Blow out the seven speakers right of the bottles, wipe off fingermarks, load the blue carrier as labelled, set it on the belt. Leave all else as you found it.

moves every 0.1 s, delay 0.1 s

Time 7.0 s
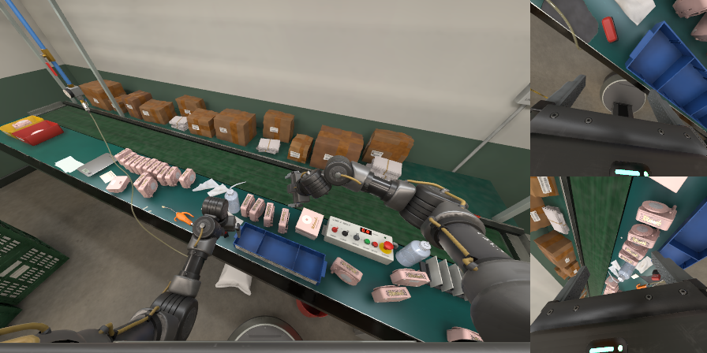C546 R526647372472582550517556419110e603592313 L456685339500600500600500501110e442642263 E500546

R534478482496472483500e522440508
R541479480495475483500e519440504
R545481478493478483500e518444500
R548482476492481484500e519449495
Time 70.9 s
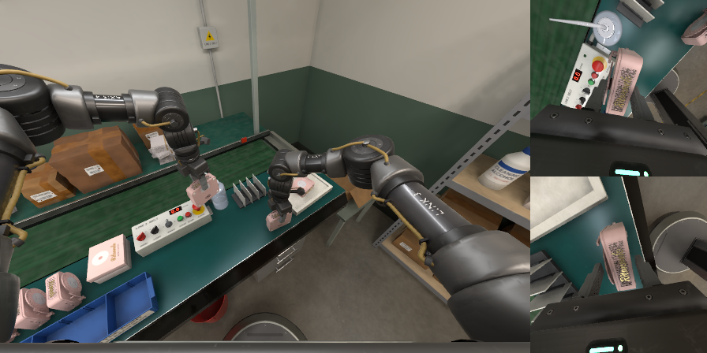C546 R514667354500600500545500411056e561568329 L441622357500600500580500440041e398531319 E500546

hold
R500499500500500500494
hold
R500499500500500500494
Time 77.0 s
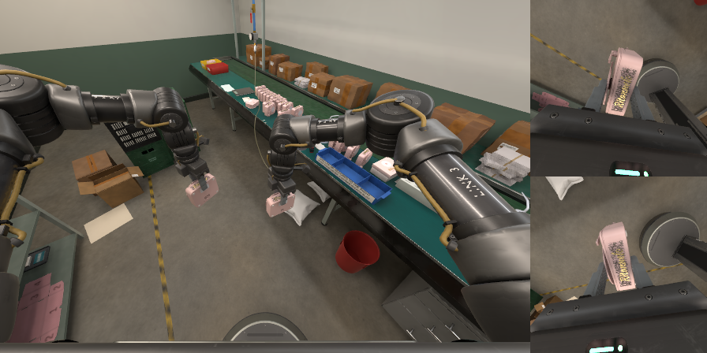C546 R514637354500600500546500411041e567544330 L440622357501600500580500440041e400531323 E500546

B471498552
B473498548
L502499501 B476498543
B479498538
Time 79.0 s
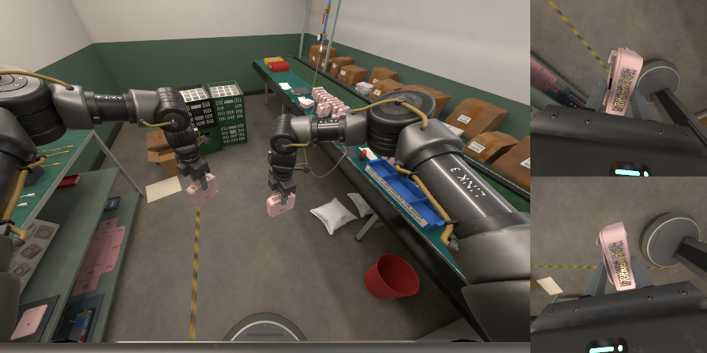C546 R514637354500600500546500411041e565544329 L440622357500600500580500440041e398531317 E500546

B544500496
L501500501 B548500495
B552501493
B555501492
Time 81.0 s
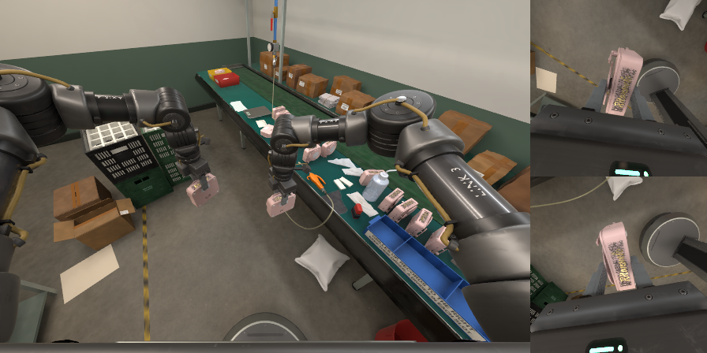C546 R514638354500600500546500411041e564544326 L441622357500600500580500440041e398531314 E500546

B567499481
L500499499 B564499482
R499499500 B562499483
B559499484
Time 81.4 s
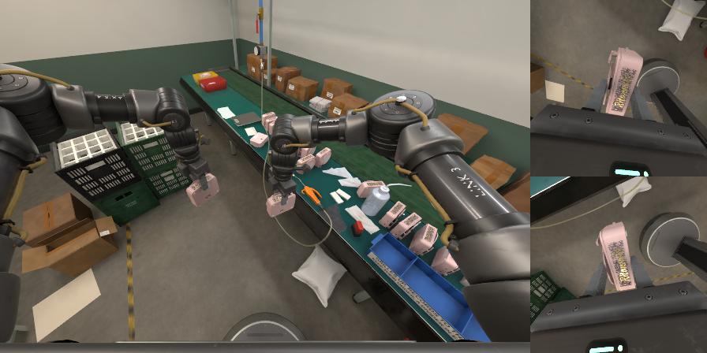C546 R514638354500600500546500411041e564544327 L441622357500600500580500440041e398531314 E500546

B556499485
B553499486
B549499487
B544500488
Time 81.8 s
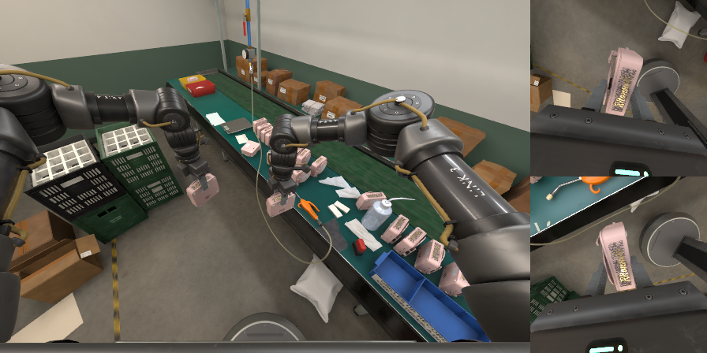C546 R514638354500600500546500411041e564544327 L441622357500600500580500440041e398531315 E500546

L500498498 B540500489
R500498497 B537500489
B533500490
B528500492
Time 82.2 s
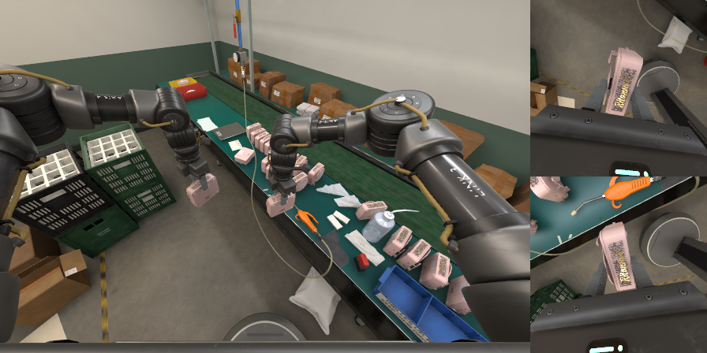C546 R514637354500600500546500411041e565544329 L441622357500600500580500440041e398531316 E500546

B523500493
B519500494
B514500496
B509500498
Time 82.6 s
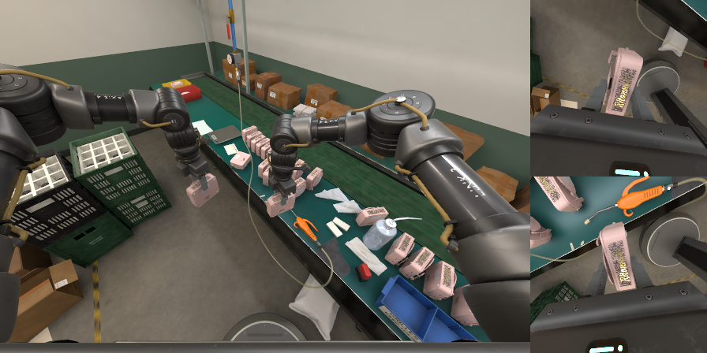C546 R514638354500600500546500411041e565544329 L441622357500600500580500440041e398531317 E500546

hold
hold
hold
R505499500
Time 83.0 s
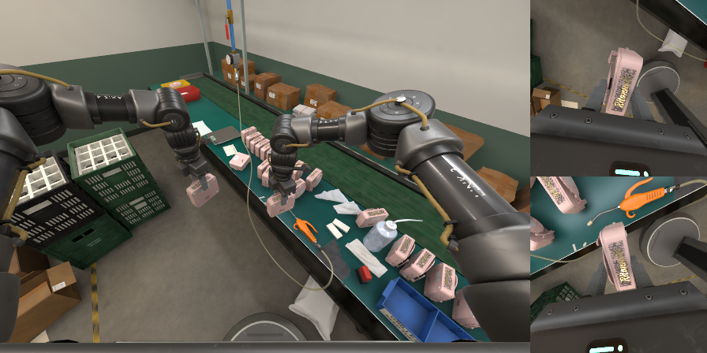C546 R514637354500600500546500411041e565544330 L441622357500600500580500440041e399531319 E500546

R512500503500499500500
R524500507500497500500
R534500509500496500500
R544500511500495500500
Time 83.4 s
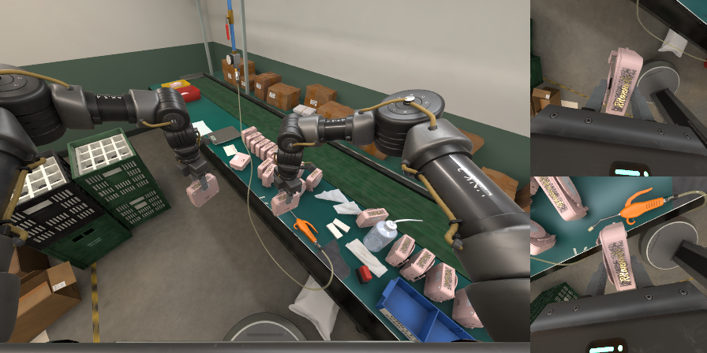C546 R521638356500600500548500412041e569544330 L441622357500600500580500440041e399531318 E500546

R549500513500494500500
R552500514500494500500
R552501514500494500500
R551501513500494500500e532496492
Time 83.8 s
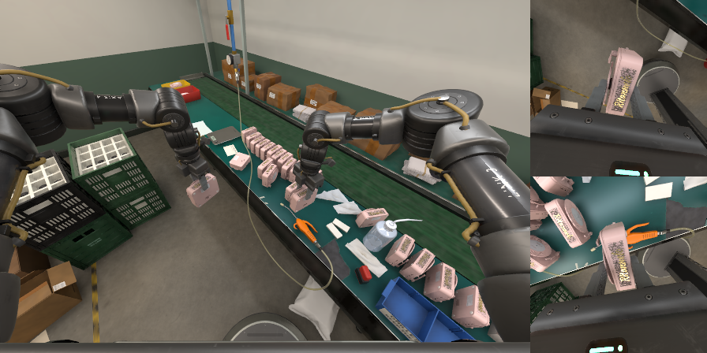C546 R540638361500600500555500417041e583543329 L441622357500600500580500440041e398531319 E500546

R551501513501494500500e527494492
R546500512501494500500
R541502511501495499500
R528504507500497499500
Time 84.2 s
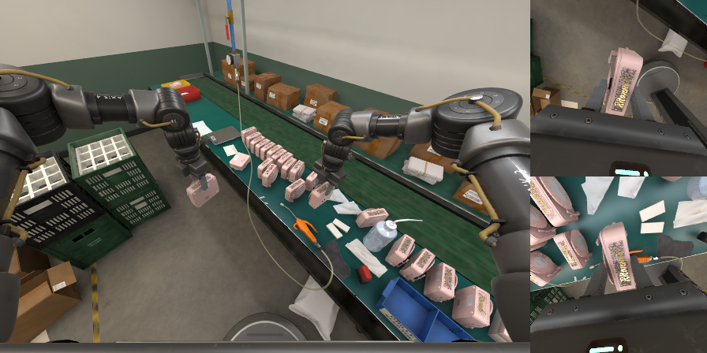C546 R560639367500600500562500422041e595541325 L441622357500600500580500440041e398531319 E500546

R516505504
R506503502
hold
hold
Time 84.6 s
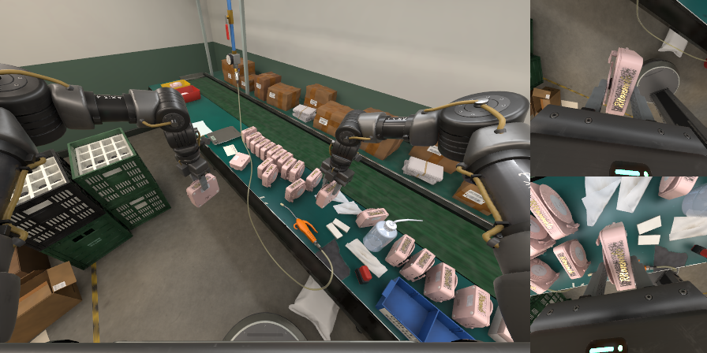C546 R566641369501600500564500423041e598543324 L441622357500600500580500440041e398531319 E500546

hold
R500506499
R500514500
R501524500
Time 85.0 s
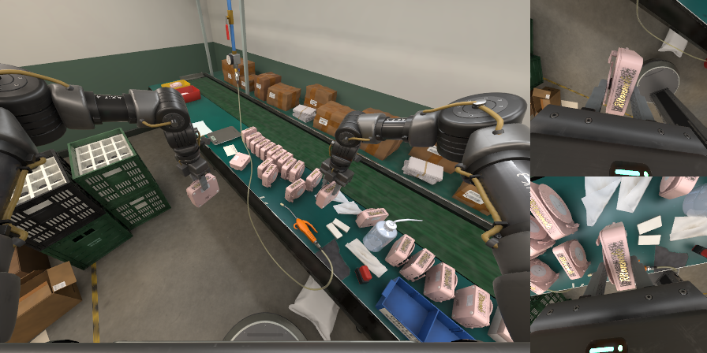C546 R566642369501600500563500423041e598543325 L441622357500600500580500440041e398531319 E500546

R500531500
R500539499
R500541500
R500535499
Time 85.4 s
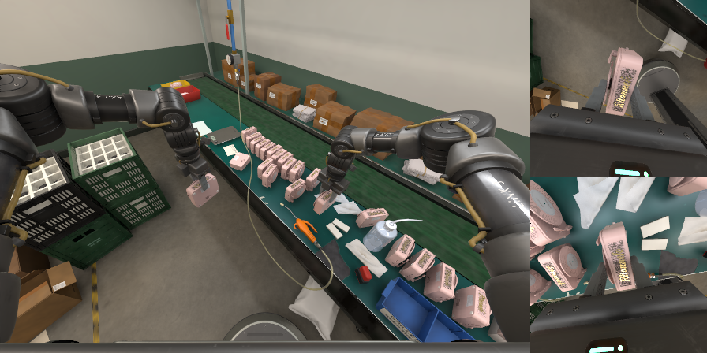C546 R566656369501600500563500423041e596552326 L441622357500600500580500440041e398531319 E500546

R500525499
R500517500
R500512499
R500505500
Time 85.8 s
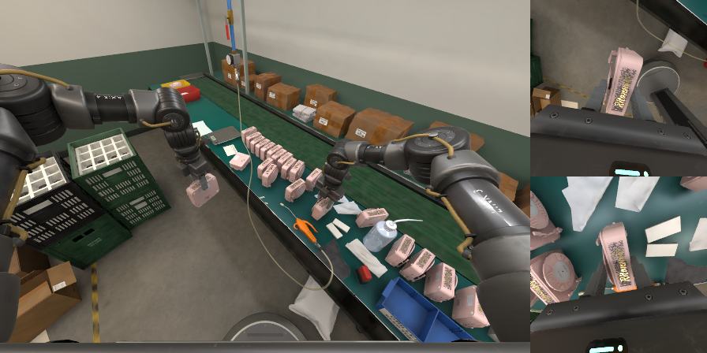C546 R566666369501600500563500423041e593561326 L441622357500600500580500440041e398531319 E500546

R500502500500499501510
R500500500500499501509
R500499499500500500500
R500499499
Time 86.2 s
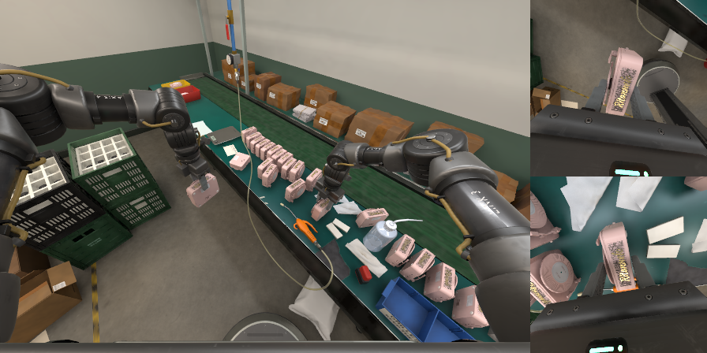C546 R566667369500600500564500423050e593562326 L441622357500600500580500440041e398531319 E500546

hold
hold
R500495500
R500488500
R500476500
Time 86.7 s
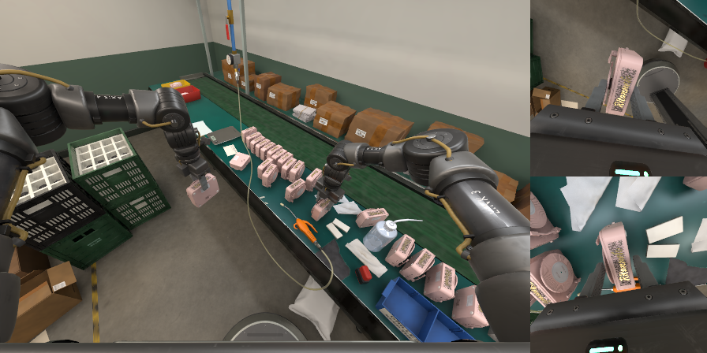C546 R566667369500600500564500423050e593561326 L441622357500600500580500440041e398531319 E500546

R500465500e507473499
R500455500e508466498
R500451499e507463497
R500448499e508463495
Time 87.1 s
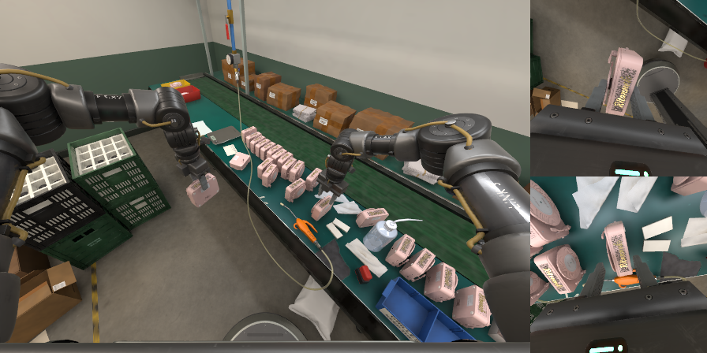C546 R566654369500600501564500423050e596551326 L441622357500600500580500440041e398531319 E500546

R500448499
R500454499
R500459500
R500471500
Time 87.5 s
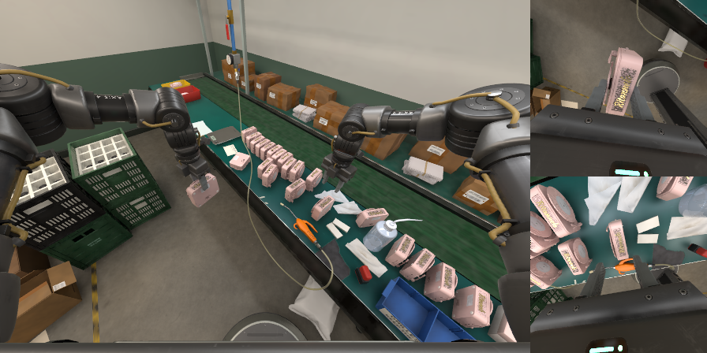C546 R566633369500600501564501423050e599538323 L441622357500600500580500440041e399531319 E500546

R500481499
R500492499
R500497500
hold
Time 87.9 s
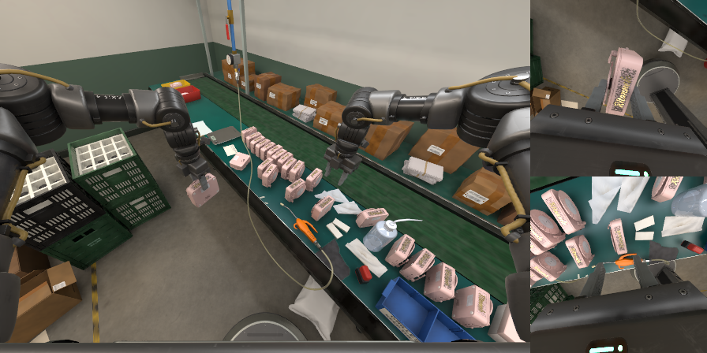C546 R566625369500600500564500423050e600532322 L441622357500600500580500440041e399531319 E500546

hold
hold
B500500497
B500500488
B500500476
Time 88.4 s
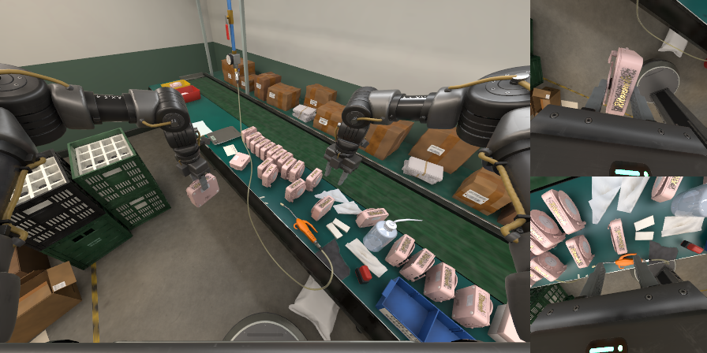C546 R566624369500600500564500423050e600532322 L441622357500600500580500440041e399531319 E500546

R502500499 L502499500 B500500463
R504501499 B500500452
L503499500 B500500443
L502499500 B500500434
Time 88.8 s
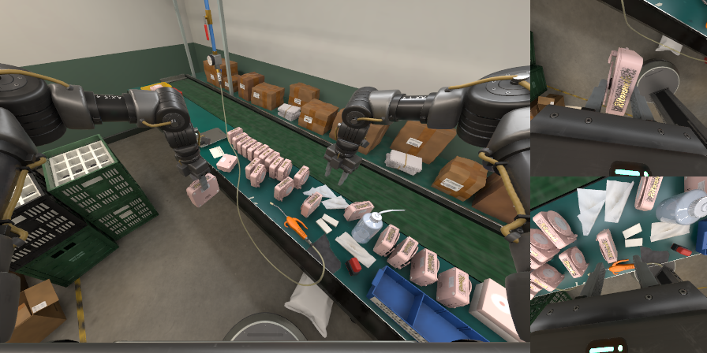C546 R566625368500600500564500423050e600532322 L441622357500600500580500440041e399531319 E500546

R501499499 B500500429
B500500425
L501498499 B500500423
B500500422
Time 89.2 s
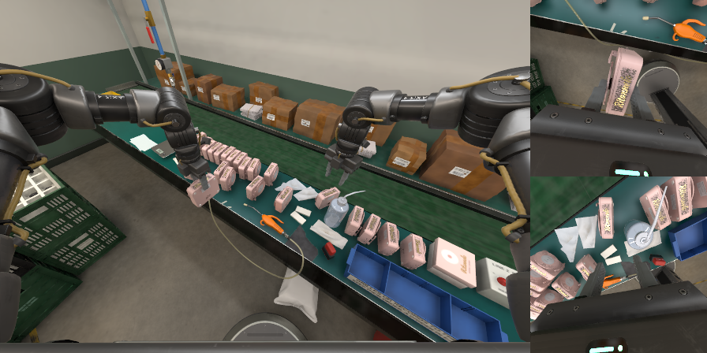C546 R567625368500600500564500423050e600532322 L441622357500600500580500440041e399531319 E500546

B500500424
B500500429
B500500436
B500500444
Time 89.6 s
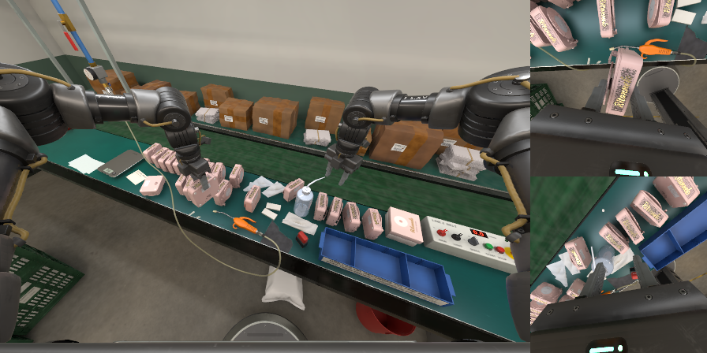C546 R566625368500600500564500423050e600532322 L441622357500600500580500440041e399531319 E500546

B500500453
R498499500 L498500499 B500500464
B500500476
R498500500 B500500489
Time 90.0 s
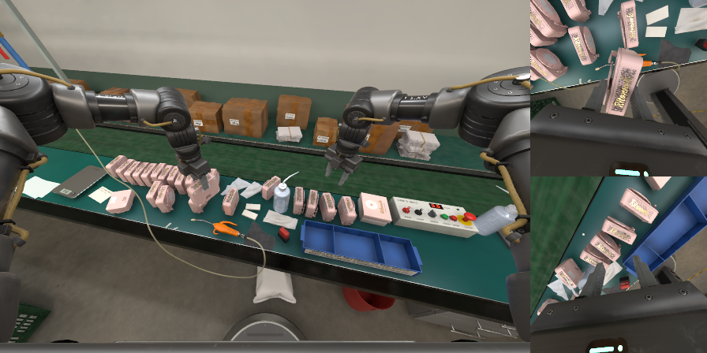C546 R566625368500600500564500423050e600532322 L441622357500600500580500440041e399531319 E500546

R497500500 L497499499
hold
R499499500 L499499500
hold
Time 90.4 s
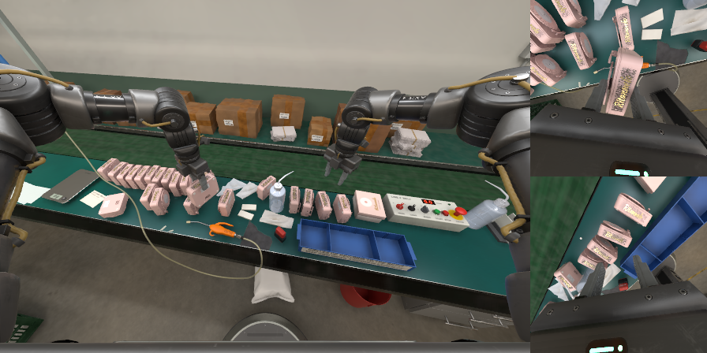C546 R566625369500600500564500423050e600532322 L440622357500600500580500440041e398531319 E500546

hold
hold
hold
hold
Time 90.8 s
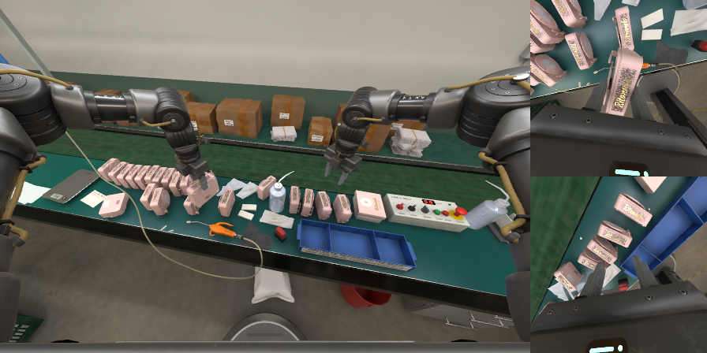C546 R566625369500600500564500423050e599532322 L441622357500600500580500440041e398531319 E500546

L500500500500502500500
L500500501500505500500
L500501502500510500500
L499502504500514500500
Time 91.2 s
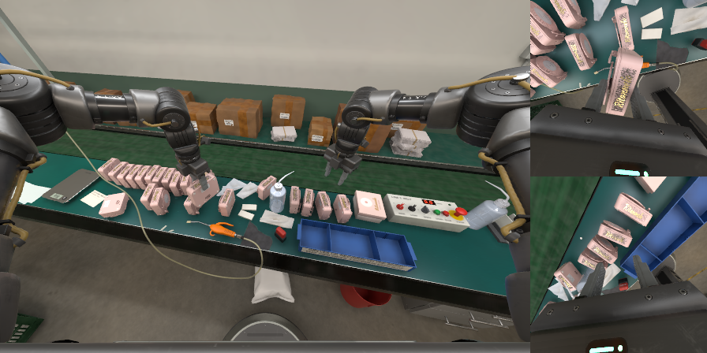C546 R566625369500600500564500423050e600532322 L441622357500600500578500438041e399531319 E500546

L498503505500517500500
L498504505500519500500
L499504505500520500500
L499504504500520500500
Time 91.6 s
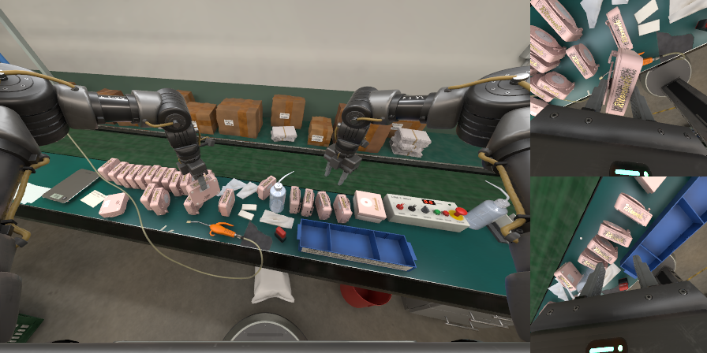C546 R566625369500600500564500423050e600532322 L440623359500600500562500422041e400531319 E500546

L499503504501520500500
L499503505501520500500
L499503505500519500500e506495501
L499503505500520500500e507496502
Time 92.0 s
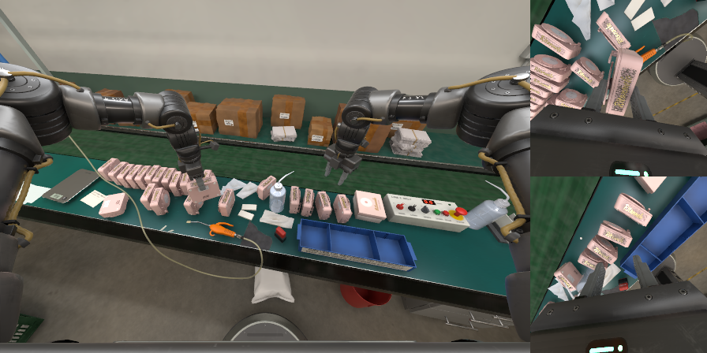C546 R566625369500600500564500423050e600532322 L439625361500600500538500407041e401531320 E500546

L499503505500520500500
L499503504500520500500
L498503504500520500500
L499503504501520500500
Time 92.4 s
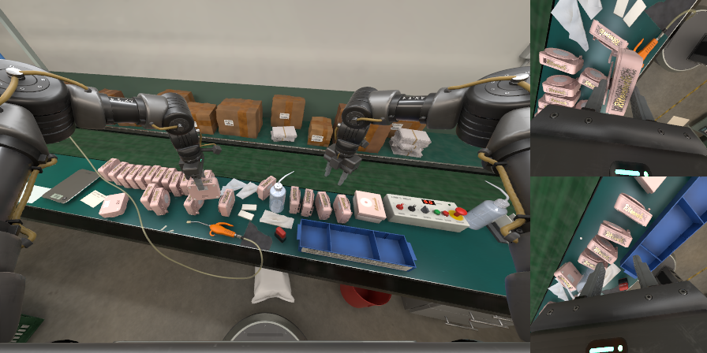C546 R566625369500600500564500423050e599533322 L439627363500600500510500401041e403531321 E500546

L499503505501520500500e503504502
L499503504500519500500e502506502
L499503504500519500500
L499503504500520500500
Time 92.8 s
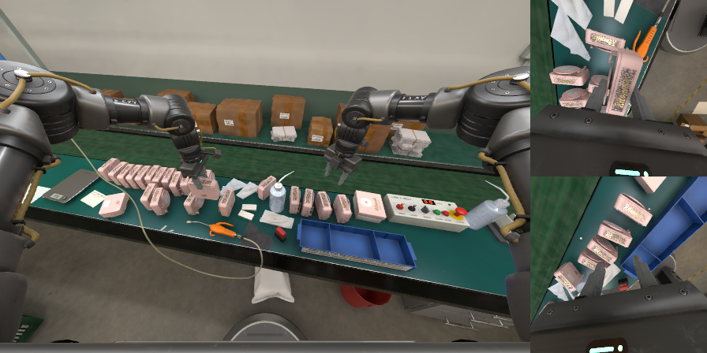C546 R566625369500600500564500423050e600532322 L438628365500600500482500402041e404532321 E500546

L498503505500520500500e502506502
L498503505500519500500e501507502
L498505506500520500500e502506502
L499505507500520500500e506504503
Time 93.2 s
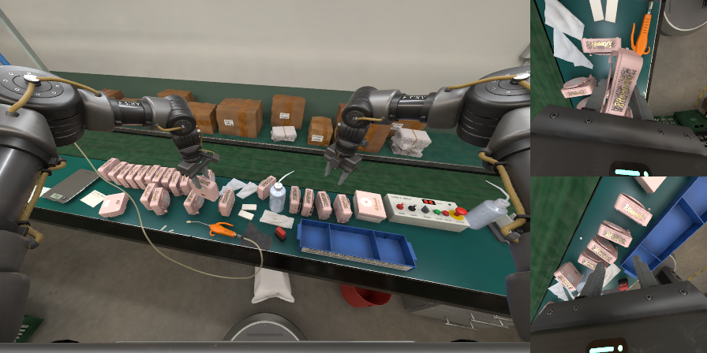C546 R566624369500600500564500423050e600532322 L438630367500600500456500410041e405533322 E500546

L499505507500520500500e504508503
L499504506501520500500e504507503
L498505506501520500500
L498505506500520500500
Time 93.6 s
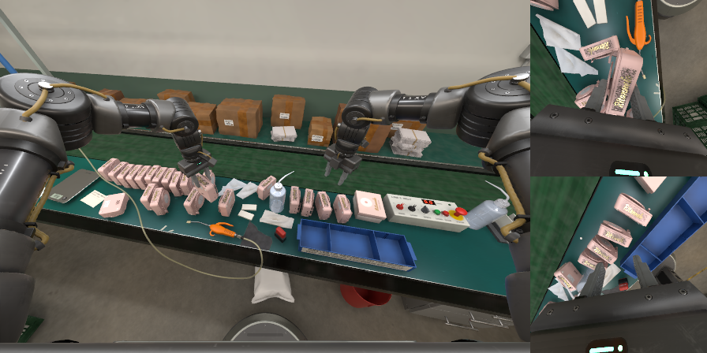C546 R566625369500600500564500423050e599532322 L437632370500600500432500426041e406536323 E500546

L498504506500519500500e503507502
L499504506500520500500e503507502
L499504505500520500500e504505502
L499503505500520500500e504504502
